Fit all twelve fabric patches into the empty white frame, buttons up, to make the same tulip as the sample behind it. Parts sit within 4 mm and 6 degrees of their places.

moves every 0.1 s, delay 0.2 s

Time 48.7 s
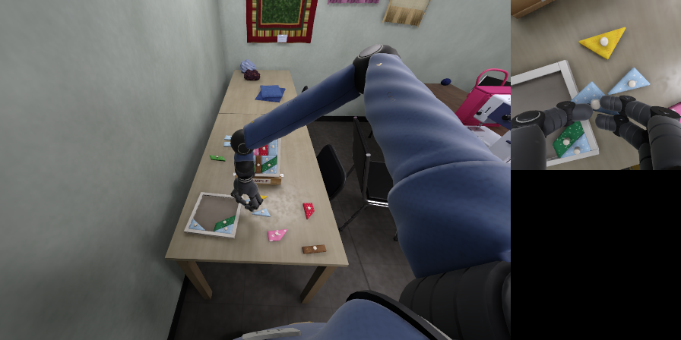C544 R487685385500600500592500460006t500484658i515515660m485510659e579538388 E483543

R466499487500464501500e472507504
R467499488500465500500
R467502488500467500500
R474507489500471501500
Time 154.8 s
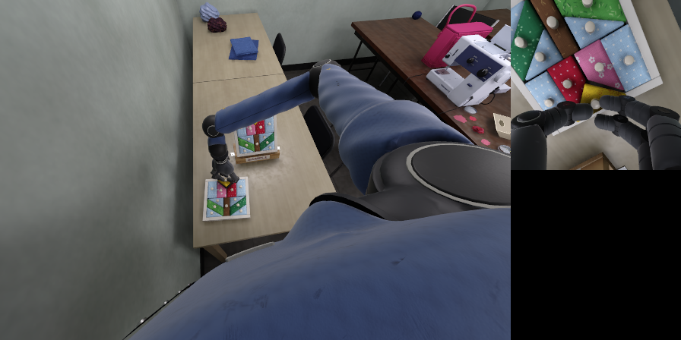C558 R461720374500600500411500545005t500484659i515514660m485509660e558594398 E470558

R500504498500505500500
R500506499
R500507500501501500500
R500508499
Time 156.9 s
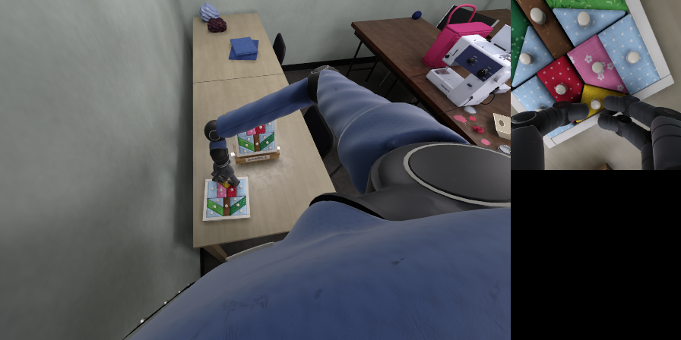C558 R461727374500600500413500550016t500479658i515520660m485514660e558598397 E470558

R500493499t500498500i500503500m500506500
R500486499t500497500i500505500m500508500
R499475497t500488502i500512500m500516500
R498463495t500484504i500518509m500521507e501481506
R495451491t500482513i500518516m500521517e498475508
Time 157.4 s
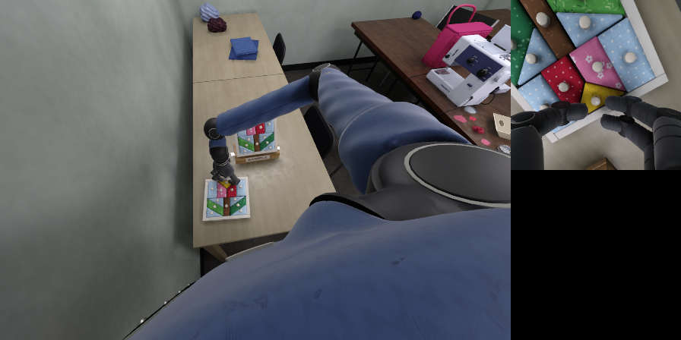C558 R461723374500600500413500550022t500477658i515523660m485520660e559597397 E470558

R493446485t500473516i500524516m500527517e493475508
R490443479t500477513i500517509m500521511e488475508
R487443474i500514504m500515504e483474508
R486445473e479474507
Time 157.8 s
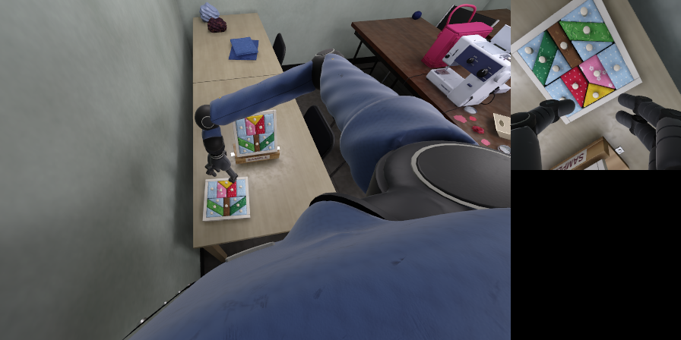C558 R459701369499600501413499550075t500451673i515548676m485548676e558587401 E470558

R487447473m500503500e479472507
R489454476i500502500e477463507
R491463481e478453507
R493474487e485460505
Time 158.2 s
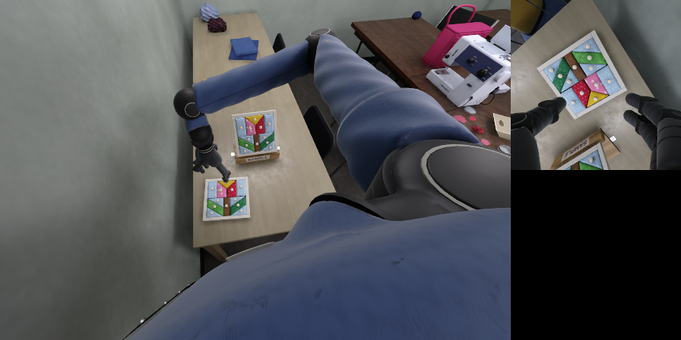C558 R454678358499600501413499550095t500440677i515558678m485558678e550575404 E470558

R495484491e490475502
R498492495e498489501
Re501497500
hold
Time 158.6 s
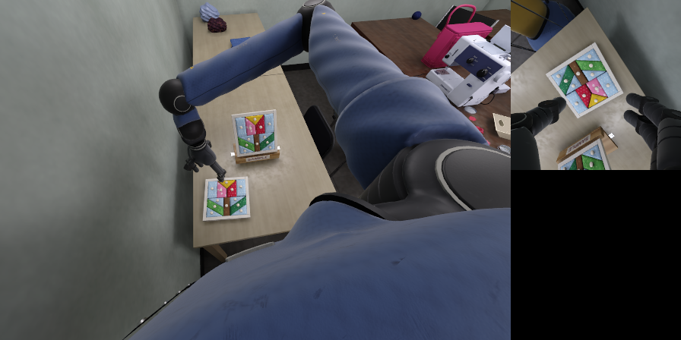C558 R452668354500600501413499550096t500440677i515558678m485559678e541559406 E470558

hold
hold
hold
hold
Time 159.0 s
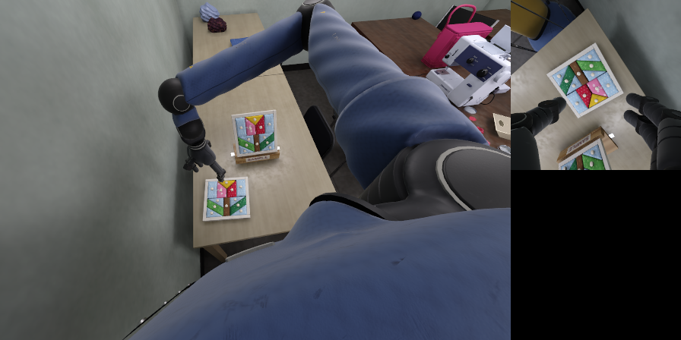C558 R451668353500600500413500550096t500440677i515558678m485559678e541558406 E470558

hold
hold
hold
hold
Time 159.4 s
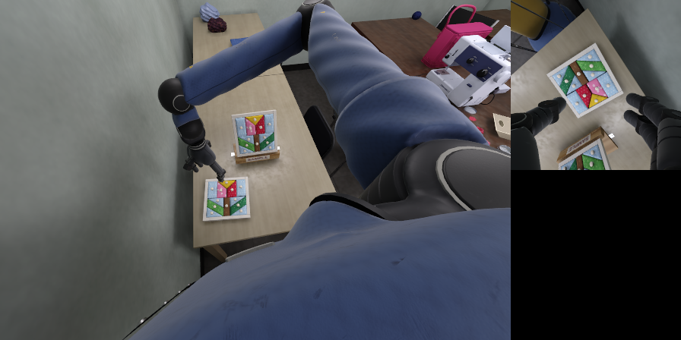C558 R451668353500600500413500550096t500440677i515558678m485559678e541558406 E470558

hold
hold
hold
hold
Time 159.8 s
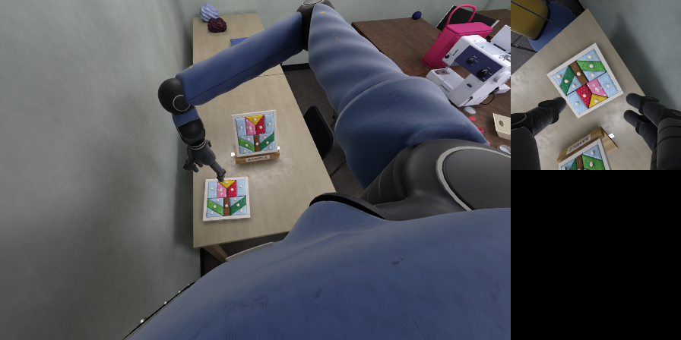C558 R451668353500600500413500550096t500440677i515558678m485559678e541558406 E470558

done
